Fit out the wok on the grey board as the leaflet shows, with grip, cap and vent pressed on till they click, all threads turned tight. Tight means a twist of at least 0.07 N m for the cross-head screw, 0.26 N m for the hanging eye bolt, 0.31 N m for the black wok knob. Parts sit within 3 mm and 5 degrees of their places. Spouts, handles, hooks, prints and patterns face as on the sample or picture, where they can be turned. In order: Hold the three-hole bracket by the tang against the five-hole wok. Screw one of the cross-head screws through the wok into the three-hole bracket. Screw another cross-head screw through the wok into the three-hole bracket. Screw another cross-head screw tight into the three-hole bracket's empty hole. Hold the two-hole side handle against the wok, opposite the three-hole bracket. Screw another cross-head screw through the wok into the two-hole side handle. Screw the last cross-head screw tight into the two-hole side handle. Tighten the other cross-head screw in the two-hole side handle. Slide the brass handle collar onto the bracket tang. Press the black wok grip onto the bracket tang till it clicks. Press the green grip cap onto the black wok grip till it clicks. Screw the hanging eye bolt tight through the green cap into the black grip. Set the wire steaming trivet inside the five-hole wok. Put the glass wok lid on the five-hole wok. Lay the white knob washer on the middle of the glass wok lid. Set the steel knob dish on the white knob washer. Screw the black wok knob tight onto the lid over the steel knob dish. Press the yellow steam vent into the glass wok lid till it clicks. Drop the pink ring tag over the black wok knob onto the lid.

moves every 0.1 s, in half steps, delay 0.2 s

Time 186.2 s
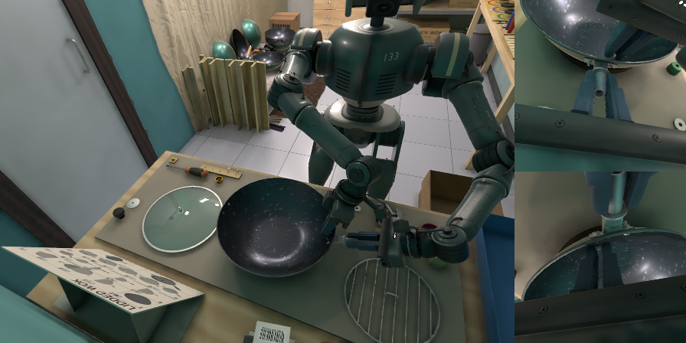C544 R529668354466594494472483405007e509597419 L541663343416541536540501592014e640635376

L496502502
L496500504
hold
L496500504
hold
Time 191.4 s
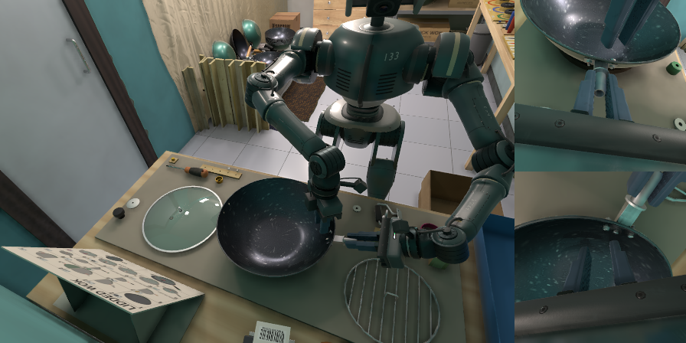C544 R526664355502599490527490404025e493597426 L540663343417541536540501592014e640635376

R498504502485436470500
R498502502479436469500
R498500502475438469500
R496500500471440470500
R498500502469440470500
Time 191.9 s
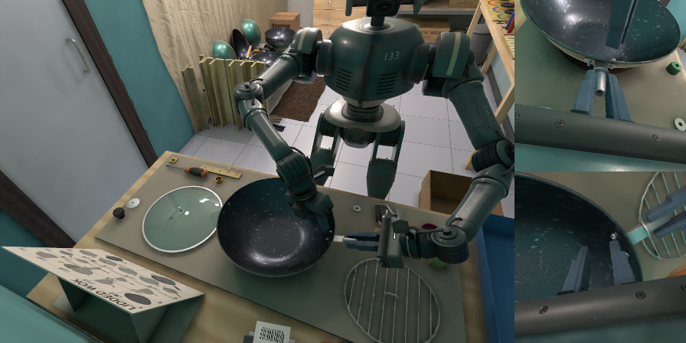C544 R526665355536593488569465437025e483606432 L540663343417541536540501592014e640635376

R498500502465442470500
R498500502461446469500
R496500502457450471500
R496498502453452470500
R500500500451456470500
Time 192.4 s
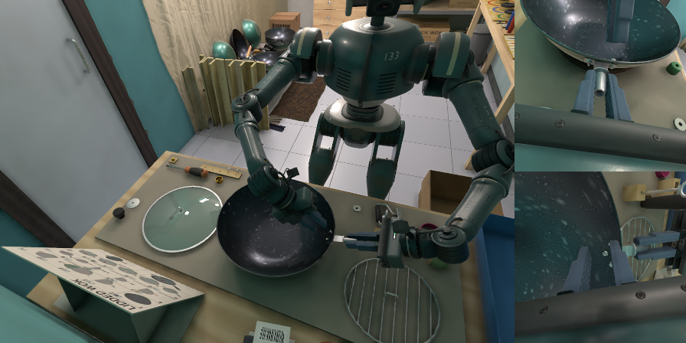C544 R525665356566574489574433492025e480618436 L540663343417541536540501592014e640635376

R506502499455462473500
R517508496470476482500
R523512495
R517510496498498500500
hold
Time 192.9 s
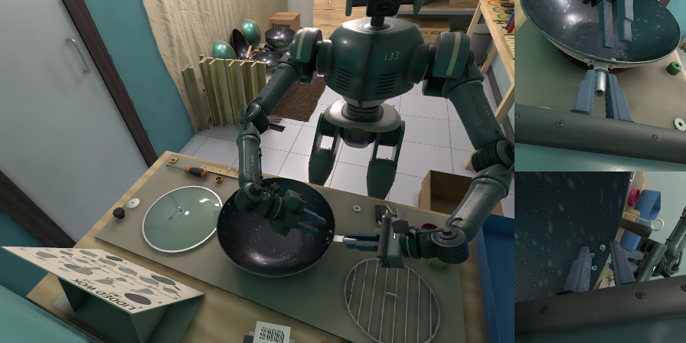C544 R527666355584554490553425538025e484627436 L540663343417541536540501592014e640635376

hold
hold
R502502498500500500496
R504502498
R506502499
R508504499500500500496
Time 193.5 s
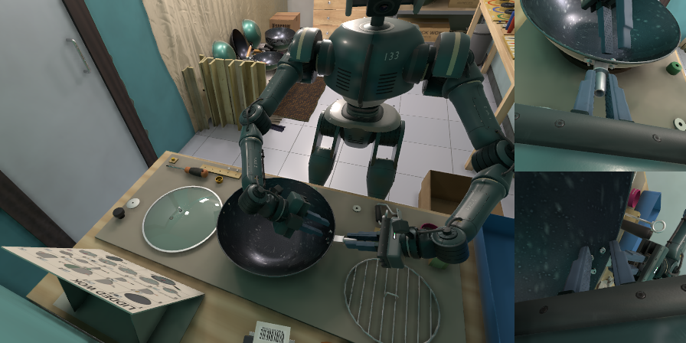C544 R529667355583554490554425538021e485628435 L540663343417541536540501592014e639635376

R510506497
R508504497
R506504497
hold
R502502498
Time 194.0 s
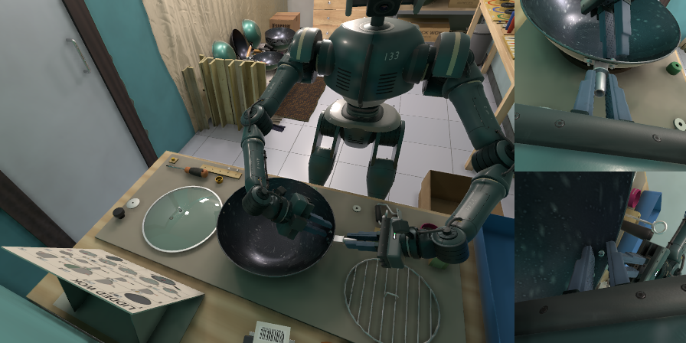C544 R531668354583554490554425538017e487628435 L540663343417541536540501592014e639635376

R500500500500500500497
R500500500
hold
hold
hold
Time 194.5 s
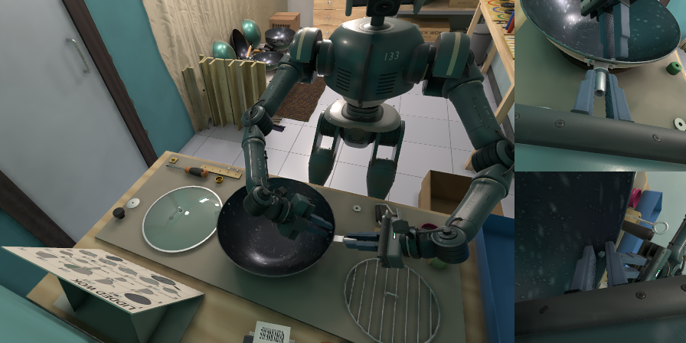C544 R532668354583554490554425538014e487628434 L540663343417541536540501592014e639635376

R500500500500500500496
hold
R500500500500500500497
hold
hold
hold
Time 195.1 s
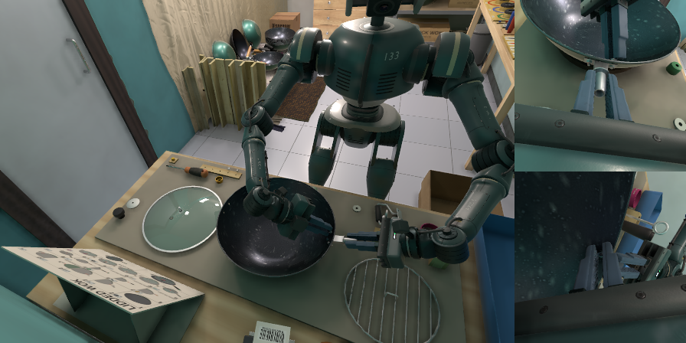C544 R532668354583554490554425538008e487628434 L540663343417541536540501592014e639635376

R500500500500500500497
hold
hold
hold
hold
hold
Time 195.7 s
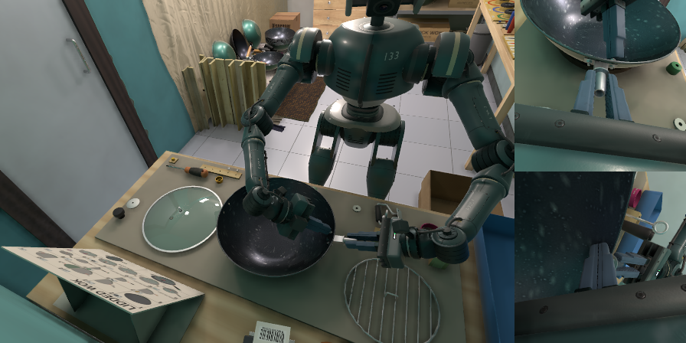C544 R531668354583554490554425538000e487628434 L540663343417541536540501592014e640635376

hold
R500500500 L500500500
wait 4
R502502498
R504502498504502498500
R506502499521512490500
R506500499543526481500
R506500499562536473500
R506498499574542468500
R506498497581546465500
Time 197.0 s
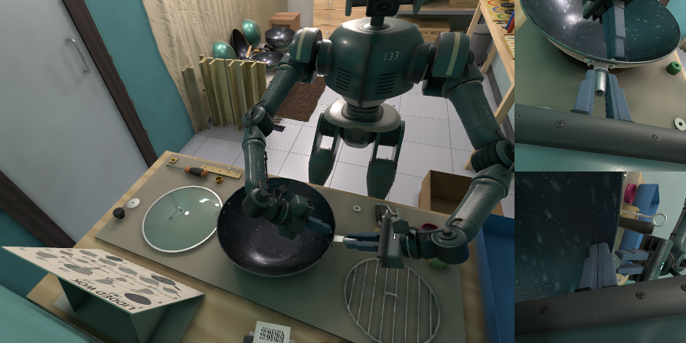C544 R532668354586550490551417521000e488629434 L540663343417541537541501591014e639635376

R506498497583548465500
R506498497583548465500
R504500496581546463500
R505500495581546463500
R505500495583546465500
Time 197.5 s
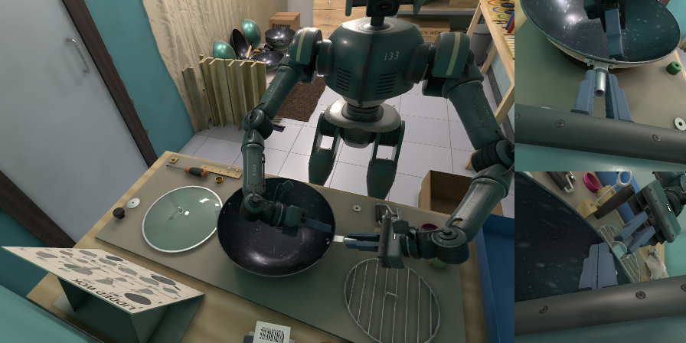C544 R532666354593532481517419444000e486634437 L540663343417541536540501591014e639635376

R503500494583546465500
R503500494581546465500
R503500494570542468500 L498500500500500500500
R502500496555532474500
R504500496534518486500
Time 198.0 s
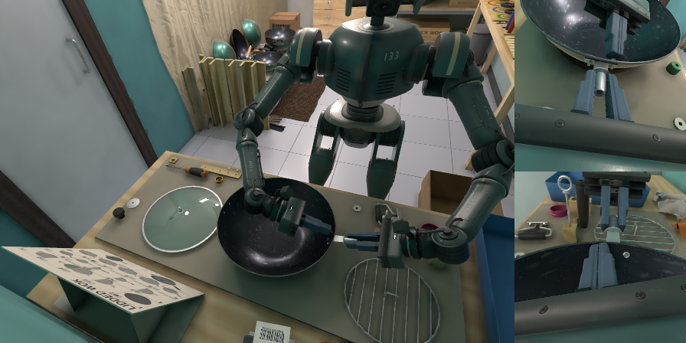C544 R532666353589523461465480408000e478637447 L540663343417541536540501591014e640635376

R504500498513506493500
hold
hold
R506500499500500500500
R508502497
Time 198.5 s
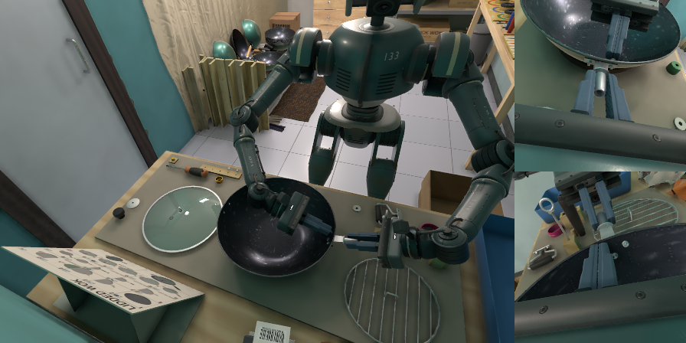C544 R532666352585524454450509414000e475636450 L540663343417541537541501591014e639635376

hold
hold
R508502497500500500515
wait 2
R512502503
R512502503490488503500
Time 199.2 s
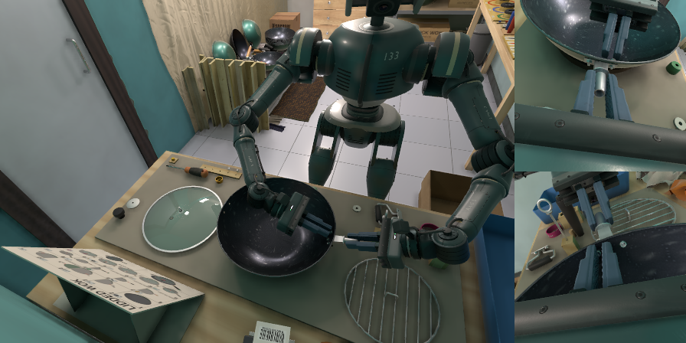C544 R531666351585524453449509414012e475636450 L540663343417541537541501591014e639635376

R511502505470472513500
R511502505449460522500
R511504505434450529500
R509506505426446534500
R504506504421448535500
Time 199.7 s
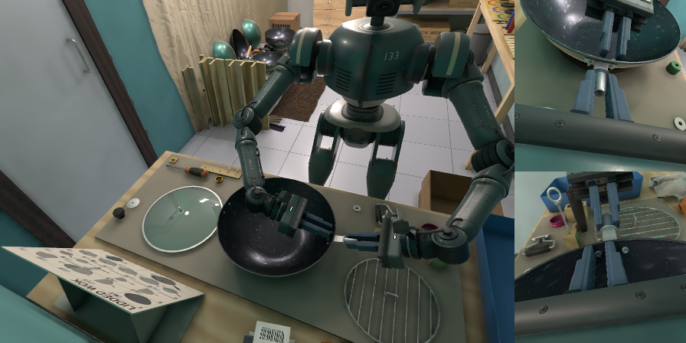C544 R532666352590523462465487407015e479637446 L541663343417541537541501591014e639635376

R502506504419450537500 L500500502
R500506502419452539500
R500506502419454535500
R498504502418456531500
R498504502416456526500
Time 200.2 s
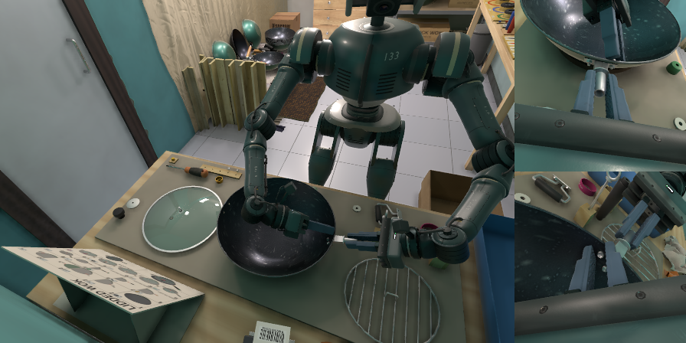C544 R533667353592536487520425437015e490631434 L540663343417542536540501591014e640635376

R496506502416454526500
R498506500423458523500
R498504498435464521500
R498502500456474515500
R500500498477488507500
